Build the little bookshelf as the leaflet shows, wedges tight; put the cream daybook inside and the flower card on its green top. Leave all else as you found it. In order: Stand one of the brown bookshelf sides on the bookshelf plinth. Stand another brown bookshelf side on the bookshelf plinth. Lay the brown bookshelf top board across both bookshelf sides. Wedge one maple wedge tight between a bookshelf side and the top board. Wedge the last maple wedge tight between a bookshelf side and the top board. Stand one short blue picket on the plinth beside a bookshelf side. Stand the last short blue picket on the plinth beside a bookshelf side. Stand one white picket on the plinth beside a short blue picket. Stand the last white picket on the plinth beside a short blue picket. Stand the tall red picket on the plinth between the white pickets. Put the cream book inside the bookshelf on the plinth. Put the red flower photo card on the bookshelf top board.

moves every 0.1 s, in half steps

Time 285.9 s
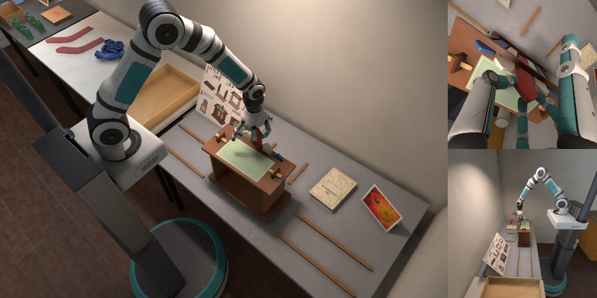C552 R510746459503600499549498413036t500472646i598468641m518526647r489515642l411471645e450603435

hold
hold
R498500496502500498500
R496500496
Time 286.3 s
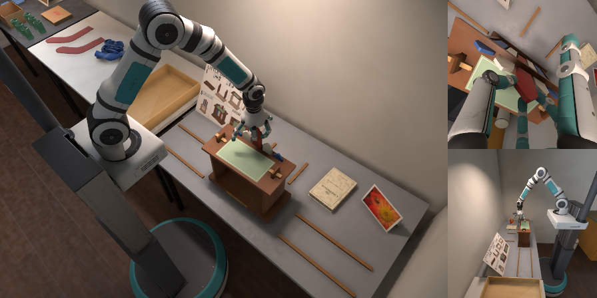C552 R510746458503600500549499413036t500472646i598468641m518526647r489515642l411471645e450603435

hold
R498498498502500500500
hold
hold
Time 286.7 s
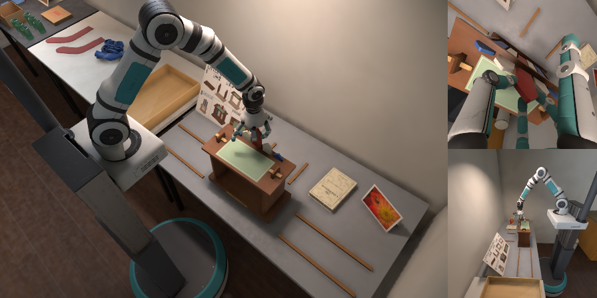C552 R510746458503600501549499413036t500472646i598468641m518526647r489515642l411471645e450603435

hold
R498500498
R498504498
R498508498
R500510498
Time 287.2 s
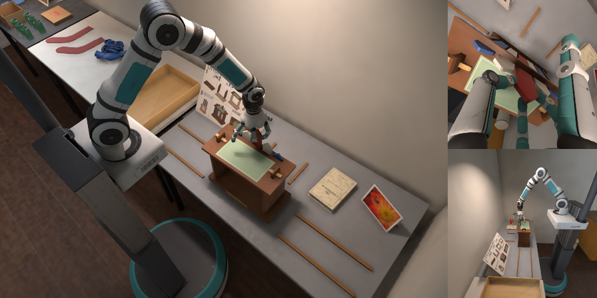C552 R510747458503600501549499413036t500472646i598468641m518526647r489515642l411471645e450603435

R500508498
R498508498
R498508498
R498508498
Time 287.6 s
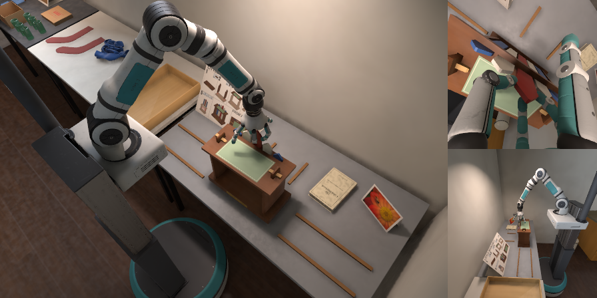C552 R510750458503600501549499413036t500472646i598468641m518526647r489515642l411471645e452605436

R500508500
R498508500
R498508498
R498508498
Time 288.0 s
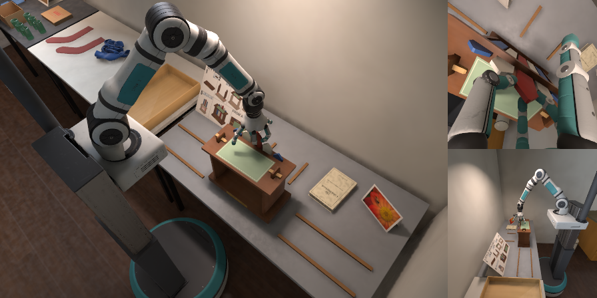C552 R510752458503600501549499413036t500472646i598468641m518526647r489515642l411471645e453606436

R500508498
R500508498
R498506498
hold
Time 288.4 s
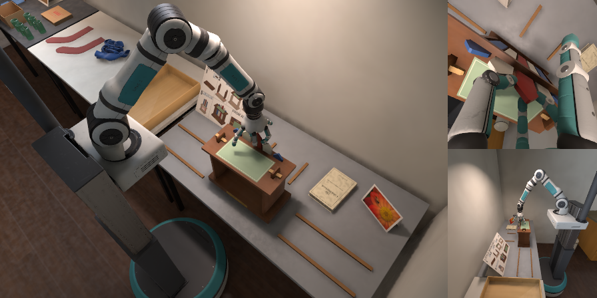C552 R510754458503600501549499413036t500472646i598468641m518526647r489515642l411471645e454607436

Rt500509496m494484493
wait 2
Rt500505498i501500499m497491497
Rt500501500i501500500m500499500
Rt500499500m500501500
Rm501501500r499501500
Rt500499500r499502500
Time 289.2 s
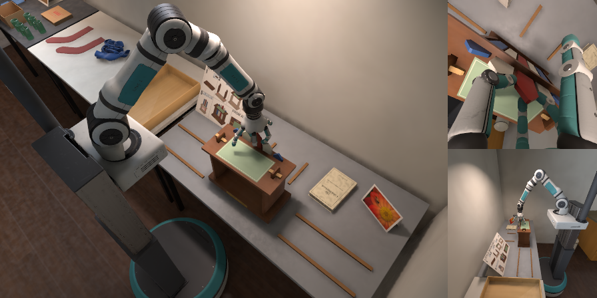C552 R510754458503600501549499413038t500470646i598468641m518528647r489515642l411471645e454607436

Rt500499500i499500501m501500500
Rt500496500i500500501m503503500r497504501
Rt500492500i507498495m505506499r492511503l489496494
Rm504504499r491512503l487496492
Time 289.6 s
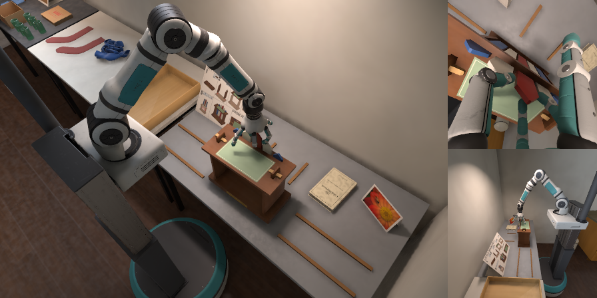C552 R510754458503600501549499413050t500465646i601467639m522531647r485522644l406470643e454607436

Ri511496491m502501500r492510503l487496492
Rr495506502l488496492
Rt500497500i507498494l491497494
R498498500t500497501l492497494
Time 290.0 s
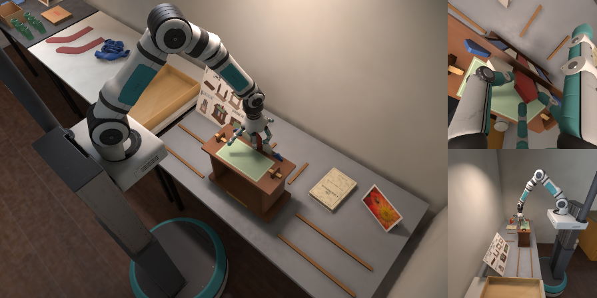C552 R510754458503600501549499413058t500463646i610464632m522531647r478530646l392465634e454607436

R498494500t500497501i504499496l494498495
R498484500r499501500
R498472498502500498500t500498501
R498460498502500496500t500500501i503499497
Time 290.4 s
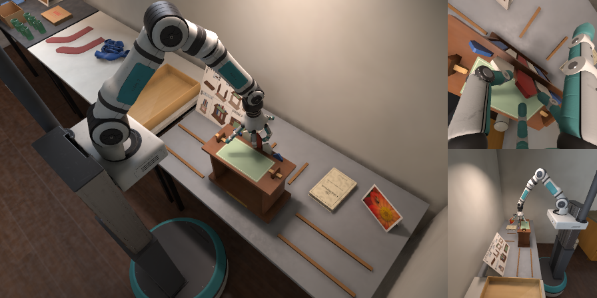C552 R510749458504600502549500413061t500460647i610464632m522531647r478531646l387463629e452605436

R498452498504500492500t500501500
R498450498504500490500
R498452498504500490500
R498460498504500492500
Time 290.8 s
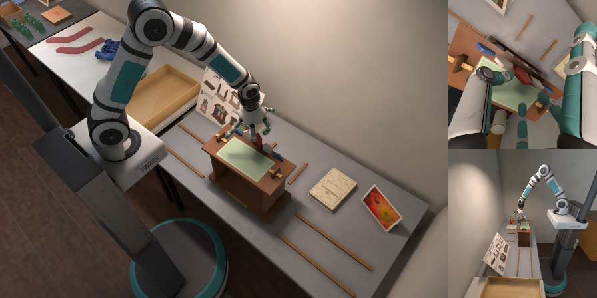C552 R510739458511599505549499413060t500462647i611464631m522531647r478531646l387463629e445598433

R498472498504500494500
R498484498502500494500
hold
R498496498
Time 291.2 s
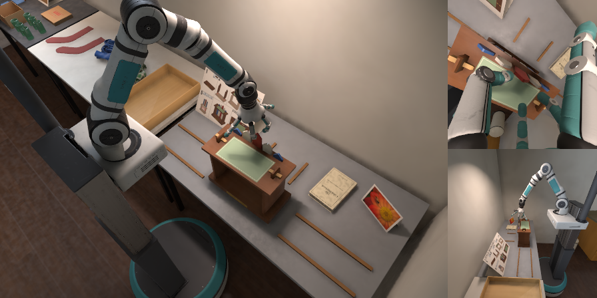C552 R510736458514599506549498413060t500462647i611464631m522531647r478531646l387463629e441595431

hold
hold
B500498500
B501492500
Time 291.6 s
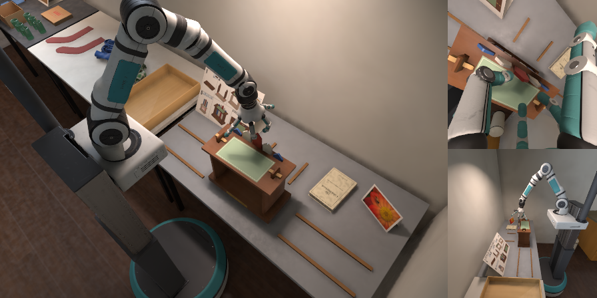C552 R510736458514599506549498413060t500462647i611464631m522531647r478531646l387463629e441595431

B502482500
B503472500
B503463500
B504454500
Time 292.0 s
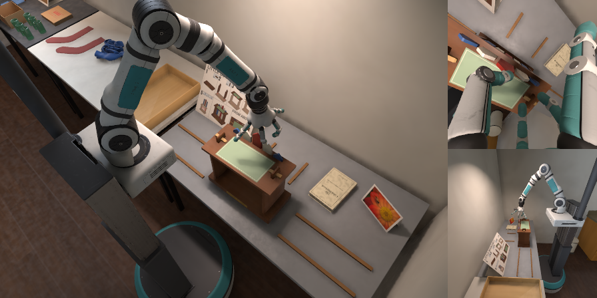C552 R521736450514599506549498413060t500462647i611464631m522531647r478531646l387463629e450595424

B505447500
B505442500
B506438500
B506435500
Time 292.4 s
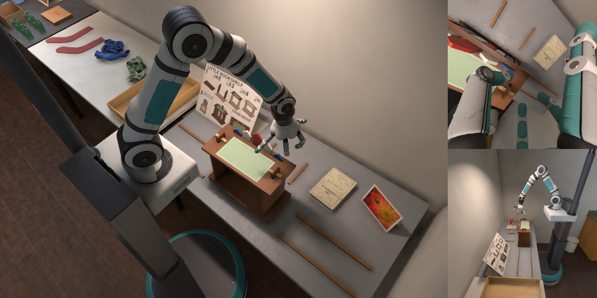C552 R542736433514599506549498413060t500462647i611464631m522531647r478531646l387463629e470595409

B506433500
B506434500
B506435500
B506438500
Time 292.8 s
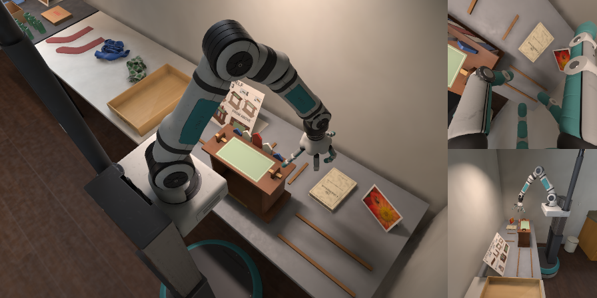C552 R565736415514599506549498413060t500462647i611464631m522531647r478531646l387463629e493595391

B505443500
B504450500
B504457500
B503465500
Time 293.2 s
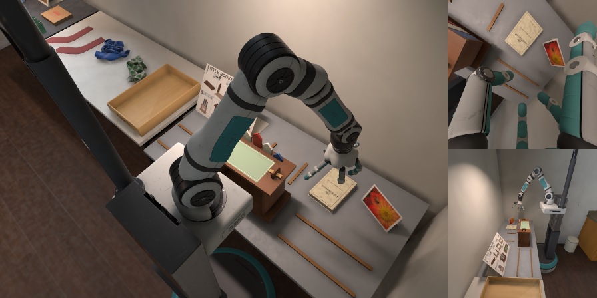C552 R582736402514599506549499413060t500462647i611464631m522531647r478531646l387463629e511595377

R496498502 B502474500
B502484500
hold
hold
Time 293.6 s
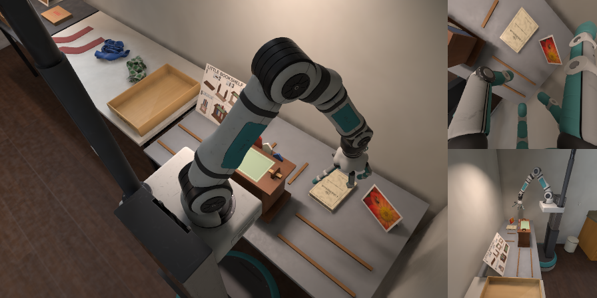C552 R587736399514599506549499413060t500462647i611464631m522531647r478531646l387463629e518595372

hold
hold
hold
hold
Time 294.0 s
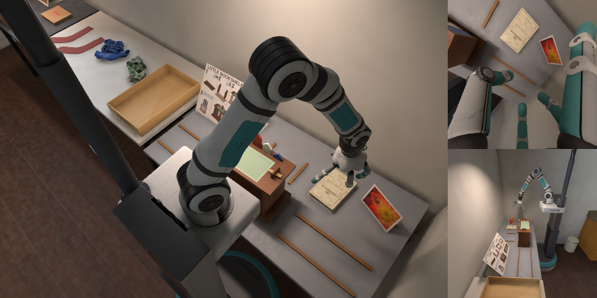C552 R586736399514599506549498413060t500462647i611464631m522531647r478531646l387463629e517595372

R498508498e500510500
R498522500e500526500
R498538500e502540500
R498548498e504546502
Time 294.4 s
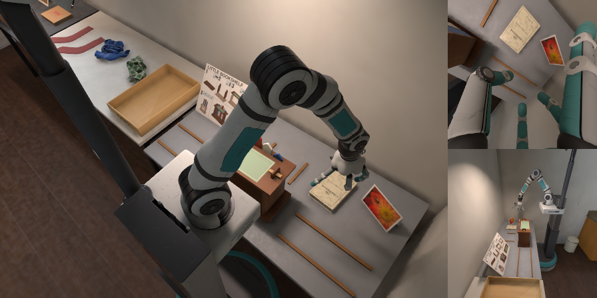C552 R586743399514599506549498413060t500462647i611464631m522531647r478531646l387463629e518600372

R498550498e506548502
R498546498e504544502
R498538498e500540500
R498534498e498538500
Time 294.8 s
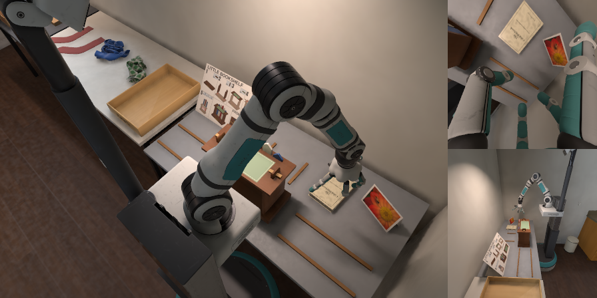C552 R586753399514599506549498413060t500462647i611464631m522531647r478531646l387463629e519610373

R500528498e494536498
R500514498e494524498
hold
hold
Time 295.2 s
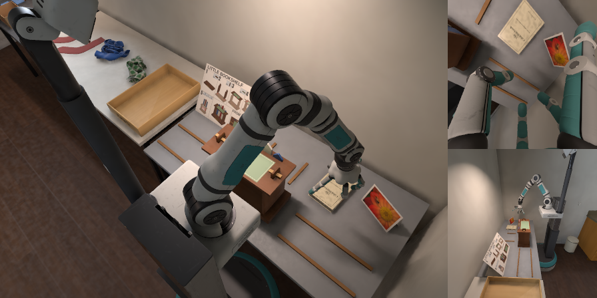C552 R587756399514599506549498413060t500462647i611464631m522531647r478531646l387463629e517615372

hold
hold
R500506504500500498500
R502514508502498494500t500496500m502504500r498503501
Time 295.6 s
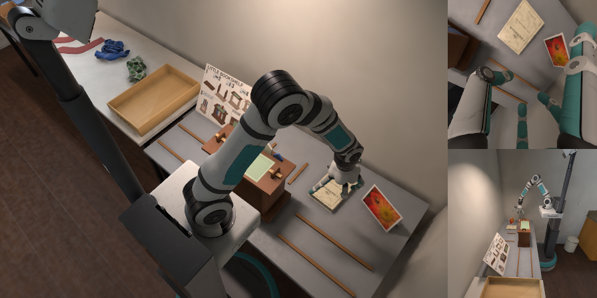C552 R587757400515599506549498413060t500462647i611464631m523531647r477531646l387463629e518615372

R506526518502496490500t500493500m504506500r496506501
R507540528502494486500t500490500m506509500r494509500
R513558538504494484500t500489500m507509500r493510500
R517570546506492484500t500489500m507510500r493510500
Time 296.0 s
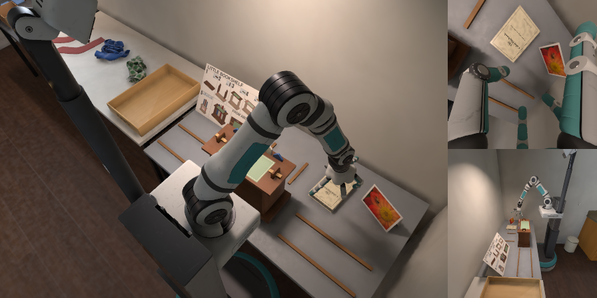C552 R590768407525596509552495415083t500450647i611464631m529540647r471540647l387463629e523620377

R521580556506490488500t500489500m507510500r493510500
R523588560502488494500t500489500m507510500r493510500
R525592563496488500500t500488499m507510499r493510499
R525592565490490508500t500488499m507510499r493509499
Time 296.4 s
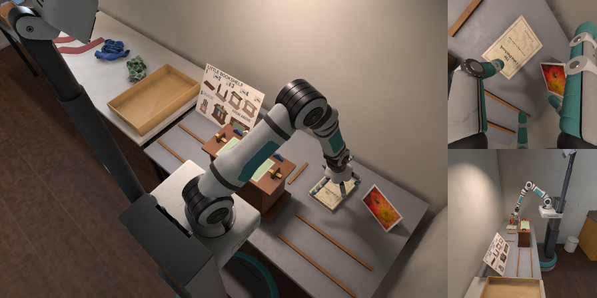C552 R596787421526596510559493420111t500436647i611464631m537552647r463552647l387463629e534636388

R525590563484492512500t500488500m507510500r493509500
R523586558480492514500t500488500m507510500r493510500
R519576548480494516500t500489500m507509500r493510500
R515566538484494516500t500490500m507509500r493510500
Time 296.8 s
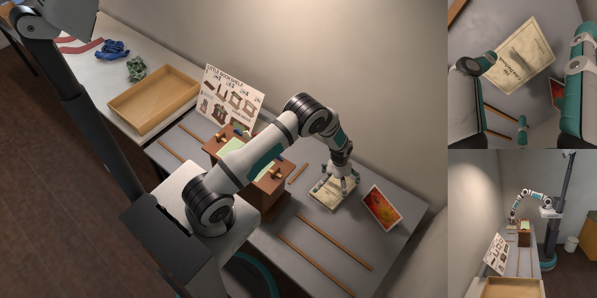C552 R600806433514599497564488424140t500421647i611464631m546563647r454563647l387463629e540659400

R511552528488496514500t500490500m507509500r493509500
R506538518492498510500t500492500m506507500r494507500
R502522508t500495500m503504500r497504500
R502512500500498500500
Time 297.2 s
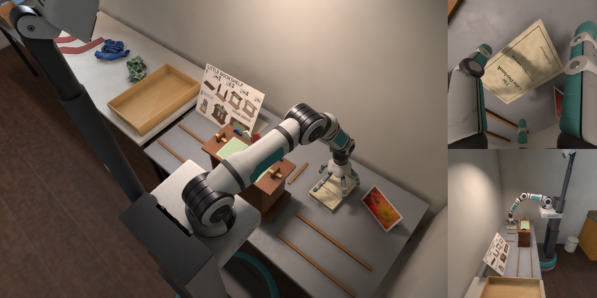C552 R601814436508599492566489426158t500411647i611464631m552572647r448572647l387463629e542673404

hold
R498500498500500500500
hold
hold
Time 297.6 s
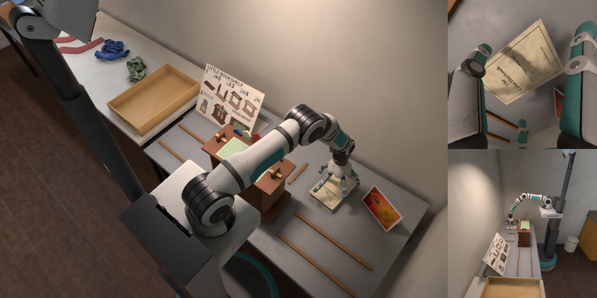C552 R602814436508599492567488426158t500411647i611464631m552572647r448572647l387463629e542674404

R500506498
R500516498
R500530496
R500540498
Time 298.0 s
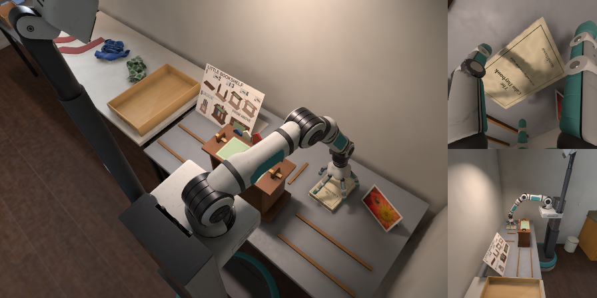C552 R602819436508599491567489426158t500411647i611464631m552572647r448572647l387463629e543677404

R498548496
R500548498
R500542498
R498530498
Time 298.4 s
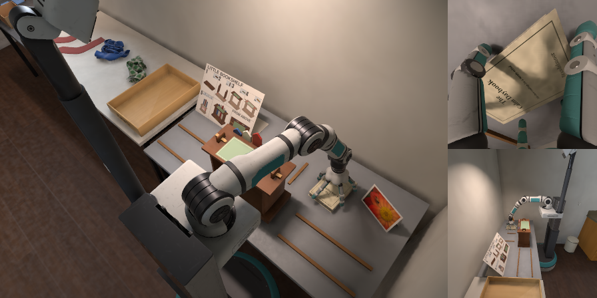C552 R602830436508599491567489426158t500411647i611464631m552572647r448572647l387463629e543688404

R498518498
R498508500
R500502500
hold
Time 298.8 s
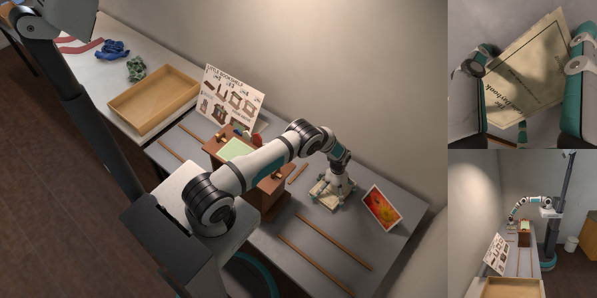C552 R602832436508599491567488426158t500411647i611464631m552572647r448572647l387463629e543690404

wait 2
Rt500504500i501499499m498498500r502497500
Rt500508500m496495500r504495500
Rt500510500m495492500r505492500
Rt500510500i501500499m494492500r506492500
Rt500503501
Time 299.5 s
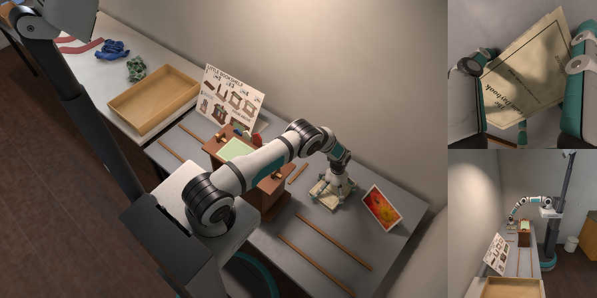C552 R602832436508599492567488426145t500419646i612463630m547565647r453565647l387463629e543690404

Rt500506503i499501501m497495502r503495502l501500501
Rt500518504i497501503m492487504r508487504l504501504
Rt500527503i495502505m488481504r512481504l507502506
R498498498500500500500i493502505l507503506
